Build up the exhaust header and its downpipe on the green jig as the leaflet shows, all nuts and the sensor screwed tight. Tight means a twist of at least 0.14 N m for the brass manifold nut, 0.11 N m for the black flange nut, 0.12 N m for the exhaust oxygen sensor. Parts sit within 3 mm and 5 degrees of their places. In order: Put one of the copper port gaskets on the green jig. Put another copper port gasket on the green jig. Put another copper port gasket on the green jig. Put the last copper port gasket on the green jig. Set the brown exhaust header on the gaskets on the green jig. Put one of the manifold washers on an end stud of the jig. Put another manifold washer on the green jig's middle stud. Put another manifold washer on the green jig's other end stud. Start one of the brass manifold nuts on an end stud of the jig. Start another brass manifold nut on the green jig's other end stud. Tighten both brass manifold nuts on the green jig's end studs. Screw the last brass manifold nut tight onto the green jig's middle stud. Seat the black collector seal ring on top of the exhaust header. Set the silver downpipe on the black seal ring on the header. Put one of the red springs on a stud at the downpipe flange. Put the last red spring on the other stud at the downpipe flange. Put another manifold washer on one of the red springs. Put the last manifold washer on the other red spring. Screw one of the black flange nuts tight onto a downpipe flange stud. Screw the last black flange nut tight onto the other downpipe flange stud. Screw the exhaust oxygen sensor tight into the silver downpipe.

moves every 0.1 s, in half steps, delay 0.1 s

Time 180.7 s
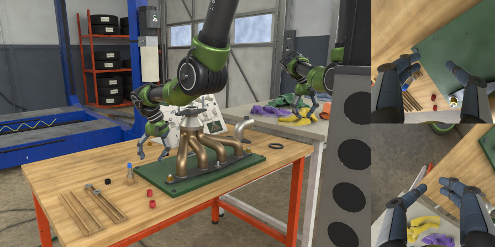C515 R632572542500600501400500503023t500479645i512519646m488520647e624525457 L470601500477597499597523513050t500534646i512467647m488467647e514518430

L493508548505356491500
L492508549508358493500
L493506551509358495500
L493506551511360496500
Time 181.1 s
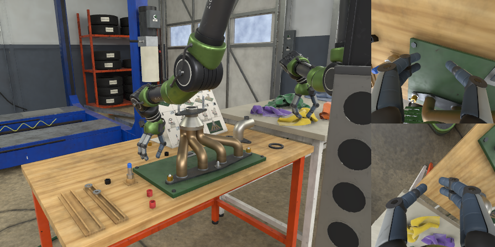C515 R632572542500600501400500503023t500479645i512519646m488520647e624525457 L469602507488598486561519577050t500534646i512467647m488467647e512516434

L492506549512364497500
L493504545513380500500
L493502538512402501500
L496500525510436503500
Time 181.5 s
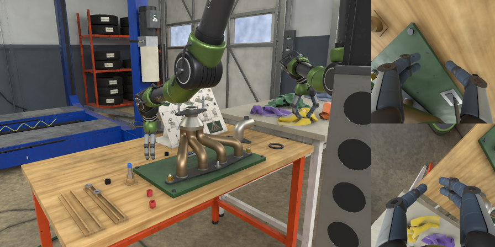C515 R632572542500600501400500503023t500479645i512519646m488520647e624525457 L468604514499599485502515599050t500534646i512467647m488467647e513515437

hold
hold
hold
L501500498500500500500
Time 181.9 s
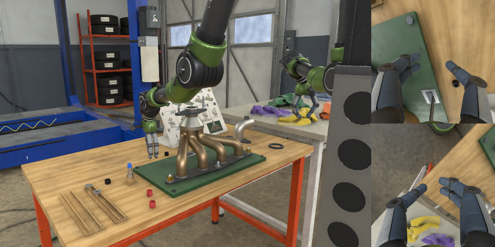C515 R632572542500600501400500503023t500479645i512519646m488520647e624525457 L468604518503600491467510594050t500534646i512467647m488467647e514515437

hold
hold
hold
hold
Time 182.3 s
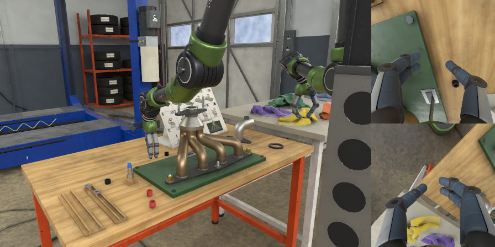C515 R632572542500600501400500503023t500479645i512519646m488520647e624525457 L468604518503600491467510594050t500534646i512467647m488467647e514515438

hold
L501498496
hold
hold
L500498497
L500498497
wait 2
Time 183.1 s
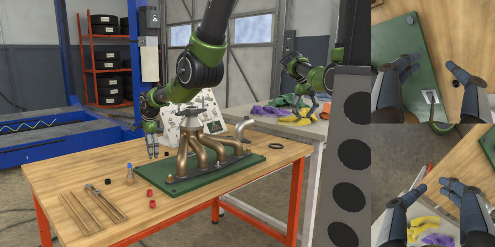C515 R632572542500600501400500503023t500479645i512519646m488520647e624525457 L468604518503600491467510594050t500534646i512467647m488467647e514515437

B503499500
B510495500
B521488500
B532482500
B542476500
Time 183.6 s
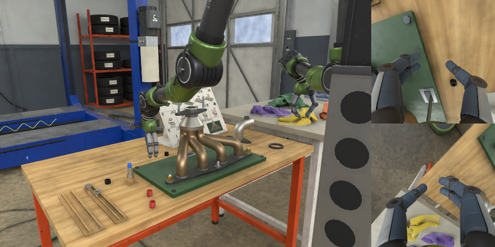C515 R631571545500600501400500503023t500479645i512519646m488520647e624525461 L467603521503600491467509594050t500534646i512467647m488467647e513515442

B549473499
B554470499
B556469499
B556469500
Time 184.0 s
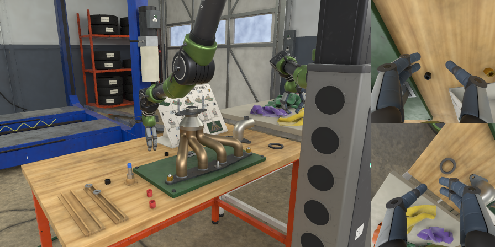C515 R628572568500600501400500504023t500479645i512519646m488520647e620525483 L463604544503600491467510594050t500534646i512467647m488467647e509515463

B553471500
B548473500
B540477499
B531483499
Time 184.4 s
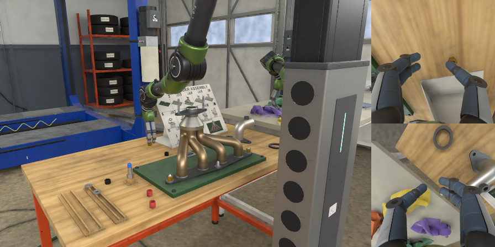C515 R624572593500600500400500504023t500479645i512519646m488520647e616525507 L460604569503600491467510594050t500534646i512467647m488467647e506515488

B520489500
hold
hold
hold
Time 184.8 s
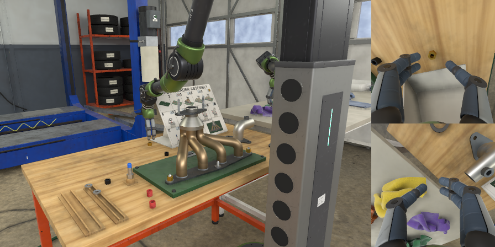C515 R623572603500600500400500504023t500479645i512519646m488520647e615525517 L458604579503599490468510594050t500534646i512467647m488467647e505516498

hold
hold
hold
hold
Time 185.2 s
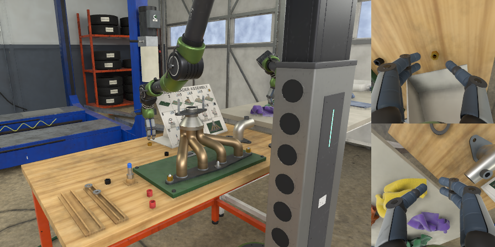C515 R623571602500600501400500504023t500479645i512519646m488520647e615525517 L458604578503600491468509594050t500534646i512467647m488467647e504515498

hold
hold
hold
hold
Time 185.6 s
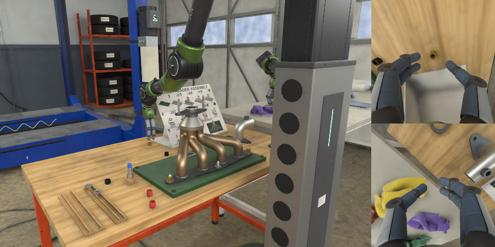C515 R623572603500600500400500504023t500479645i512519646m488520647e615525517 L458604579503600491468510594050t500534646i512467647m488467647e504515498

hold
hold
L498516499t500495500i500505500m500505500
L500532497500502500500
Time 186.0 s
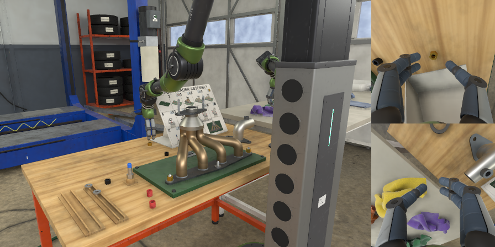C515 R623572603500600501400500504023t500479645i512519646m488520647e615525517 L458604579503600491468510594050t500534646i512467647m488467647e504515498

L500544497t500495500i500506500m500505500
L500542497t500494500i500506500m500505500
L498534499t500494500i500506500m500505500
L500526497t500494500i500506500m500505500
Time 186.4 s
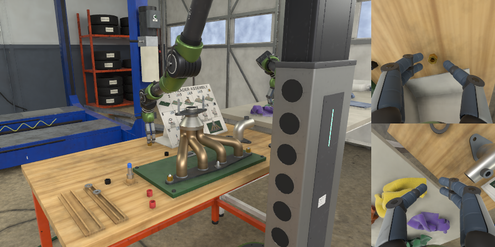C515 R623572602500600501400500504023t500479645i512519646m488520647e615525517 L458610579503600491468510594038t500528646i512473647m488473647e502513501

Lt500494500i500506500m500505500
Lt500494500i500506500m500505500
L502504494500502500500t500495500i500506500m500505500
Lt500495500i500506500m500505500
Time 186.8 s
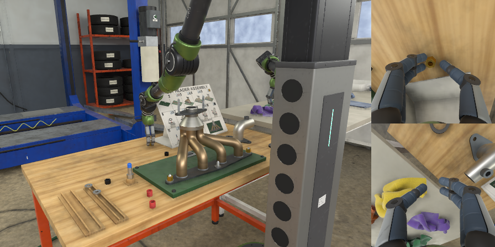C515 R623572602500600501400500504023t500479645i512519646m488520647e615525517 L458612579503600491468509594025t500521646i512480647m488478647e501512503

Lt500495500i500506500m500505500
Lt500495500i500506500m500505500
Lt500495500i500506500m500505500
Lt500501500i500507500m500500499
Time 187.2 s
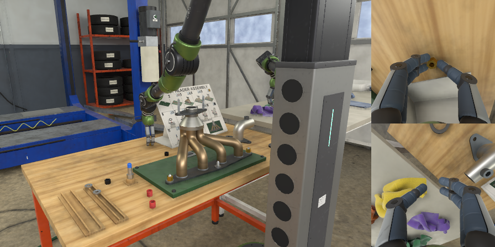C515 R623572602500600501400500504023t500479645i512519646m488520647e615525517 L458612579502600491469509595014t500516646i512486647m488483647e501512503

Li500507499m500500499
L504502495t500498499i500503498m500502499
L502494497t500493498i500504498m500507499
L502484497t500488496i500507497m500510498
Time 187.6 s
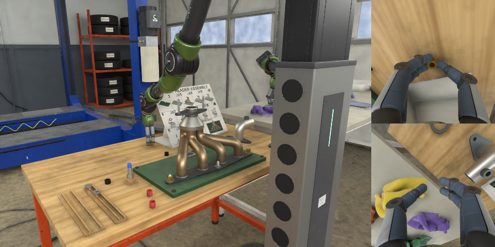C515 R623572602500600501400500504023t500479645i512519646m488520647e615525517 L458612579502600491469509595012t500516645i512490648m488483647e501512503

L502470497t500485494i500510496m500512496
L501462498
L501466498t500488495m500512495
hold
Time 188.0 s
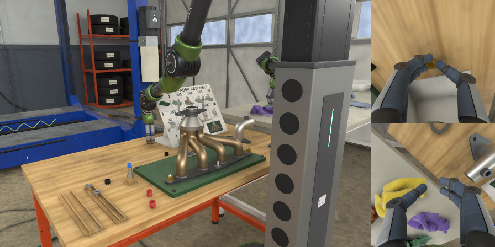C515 R623572603500600501400500504023t500479645i512519646m488520647e615525517 L458609579503600491469510595008t500513645i512491647m488484647e502514501

hold
hold
hold
hold
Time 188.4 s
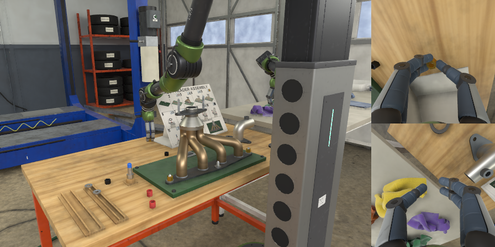C515 R623572602500600501400500504023t500479645i512519646m488520647e615525517 L458607579503600491469510595008t500513645i512491647m488485647e503514500

hold
hold
L502486481501516498500
L504472460501534498500
L505454428501562498500
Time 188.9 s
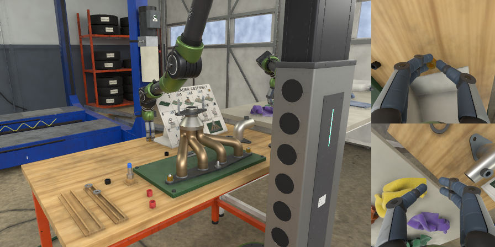C515 R623572602500600501400500504023t500479645i512519646m488520647e615525517 L458607578503600491470510595008t500513645i512491647m488485647e503515499

L509442403501584498500
L510438386501602498500
L511442382501608498500
L511456392501600498500
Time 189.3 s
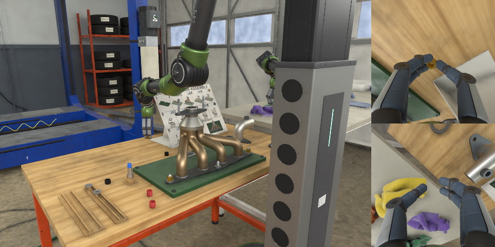C515 R623572602500600501400500504023t500479645i512519646m488520647e615525517 L459598563499600490515510598008t500513645i512491647m488485647e508520486

L509470413501582498500
L507484442500554497500
L503492470500530497500
hold
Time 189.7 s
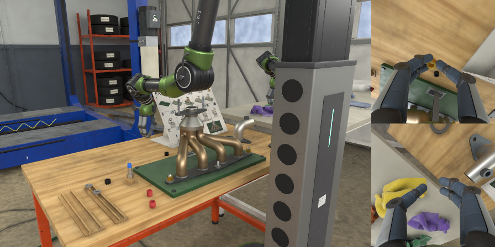C515 R623572602500600501400500504023t500479645i512519646m488520647e615525517 L460594551495600493552509585008t500513645i512491647m488485647e511523478

hold
hold
hold
B499500500
B491500500
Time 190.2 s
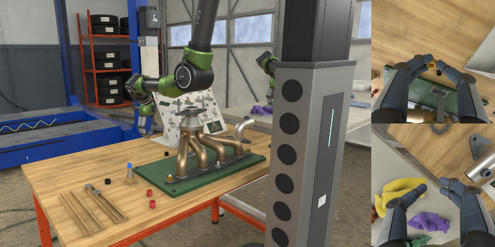C515 R623572602500600501400500504023t500479645i512519646m488520647e615525517 L460593550496600493556508582008t500513645i512491647m488485647e511523477

B476500500
B460500501
B449500501
B445500501
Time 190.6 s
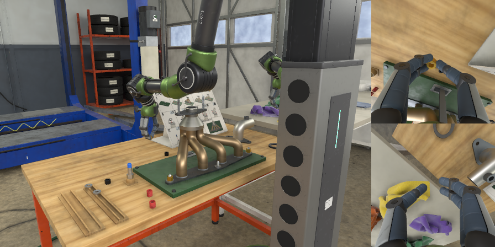C515 R627572597501600500400501503023t500479645i512519646m488520647e620525510 L464594544496600492556509582008t500513645i512491647m488485647e517523470

B449500501
Lm500513495 B461500501
L494506508 B478500500
hold
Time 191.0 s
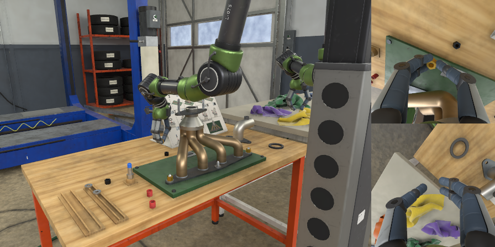C515 R641571578500600501400500503023t500479645i512519646m488520647e632525495 L479592525496600493556508582008t500513645i512491647m488485647e529523455

hold
hold
hold
hold
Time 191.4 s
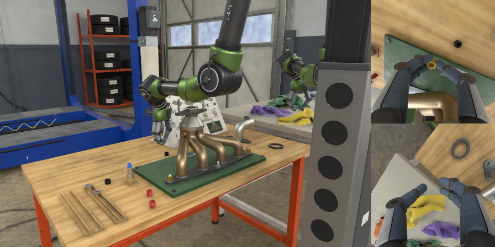C515 R640572580501600500400501503023t500479645i512519646m488520647e633525494 L478594526496600492556509582008t500513645i512491647m488485647e530523454

hold
hold
hold
hold
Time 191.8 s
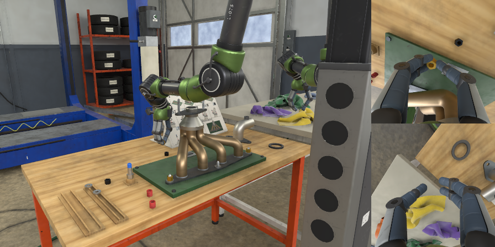C515 R642571578500600501400500503023t500479645i512519646m488520647e634525493 L479593525496600493556508582008t500513645i512491647m488485647e530523453

hold
hold
hold
hold
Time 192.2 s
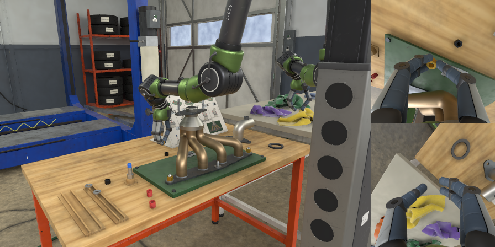C515 R641572579500600500400500503023t500479645i512519646m488520647e634525494 L479593526496600492556508582008t500513645i512491647m488485647e530523453

L497486478498504499500
L493472454497508498500
L493454415494514498500
L497440384491520498500
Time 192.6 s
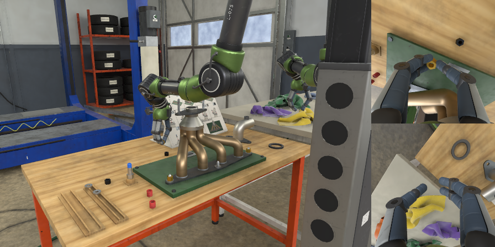C515 R641572579500600501400500503023t500479645i512519646m488520647e634525494 L478592523496600492557509581008t500513645i512491647m488485647e530523452

L514430359489524501500
L536430350486524504500
L574438360488522509500
L610452383490520513500
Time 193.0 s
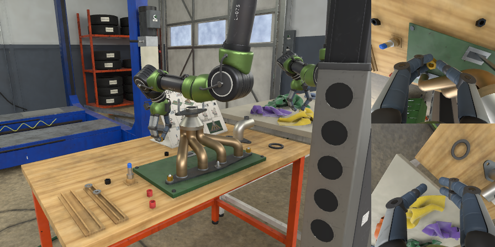C515 R641572579500600501400500503023t500479645i512519646m488520647e634525494 L479582504495599488566512574008t500513645i512491647m488485647e538525443

L645474418495522513500
L665496449499528512500
L673522478502542507500
L669540498507556501500t500489496m500514494
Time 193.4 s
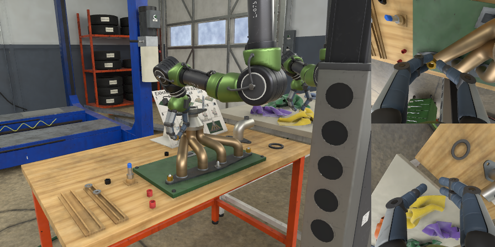C515 R641572579500600501400500503023t500479645i512519646m488520647e634525494 L498577490487598486573519565008t500513645i512491647m488485647e556525427

L657558514507574491500
L641568521508584483500
L613568525503582480500
L587558522500572480500
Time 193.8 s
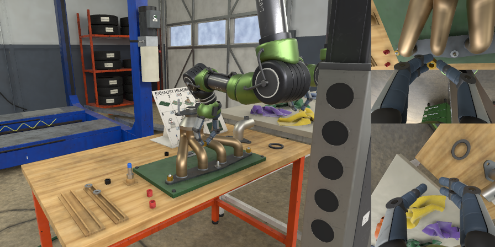C515 R641572579500600501400500503023t500479645i512519646m488520647e634525494 L520583490483598493589518543008t500514645i512492647m488485647e559522413

L553538516500550484500
L528520509
hold
hold
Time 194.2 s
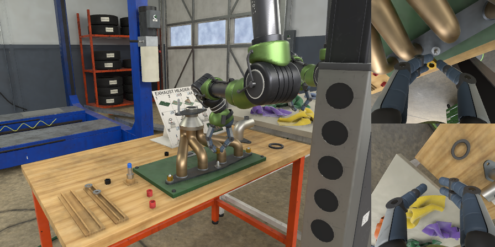C515 R641572579500600501400500503023t500479645i512519646m488520647e634525494 L534592494491600498599509507008t500514645i512492647m488485647e555523415

hold
hold
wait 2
L500500500
hold
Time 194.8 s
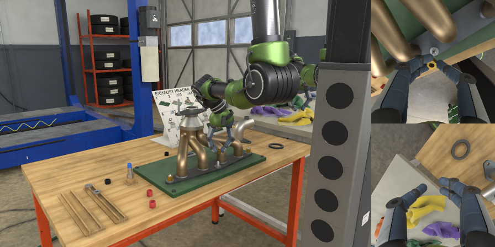C515 R641572579500600501400500503023t500479645i512519646m488520647e634525494 L534592494492600498600508505008t500514645i512492647m488485647e555523415

L500500500
L500500500
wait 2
L502516501500500497500t500486494i500510496m500515494
L502532504501500493500t500485494
L502542504
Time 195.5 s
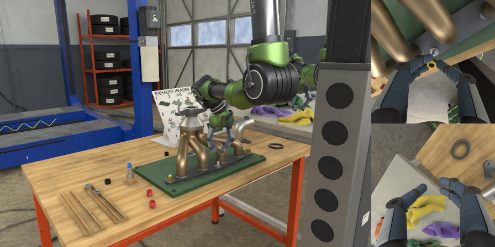C515 R641572579500600501400500503023t500479645i512519646m488520647e634525494 L534593494493600498600507505008t500514645i512492647m488485647e554523416

L502542501
L500534500
L501528498
L501526498
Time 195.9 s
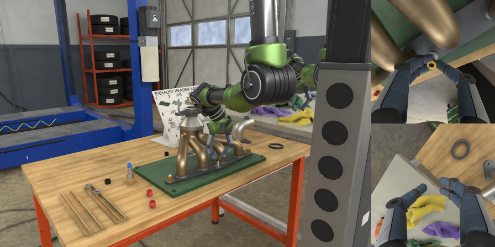C515 R641572579500600501400500503023t500479645i512519646m488520647e634525494 L534599495495600498600505505008t500513645i512492647m488485647e554523418

L501526498
L501524498
L501520498500504500500
L500512497502530501500
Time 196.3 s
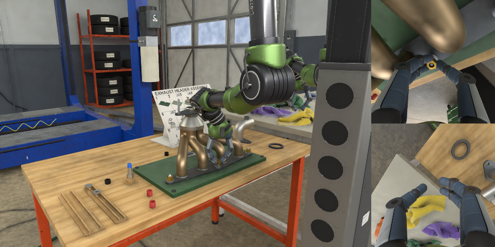C515 R641572579500600501400500503023t500479645i512519646m488520647e634525494 L534603495495600498600505505008t500513645i512492647m488485647e553524419

L501506496502562504500
L501502496504598508500
L501502493506624512500
L499502492509640512500
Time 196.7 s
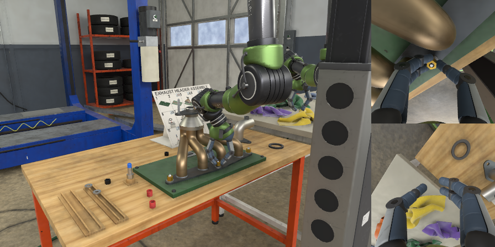C515 R641572579500600501400500503023t500479645i512519646m488520647e634525494 L535604494492600502596508474008t500513645i512492647m488486647e552524420

L497500490511646511500
L495500491513648510500
L493500492512650507500
L492500494509650505500
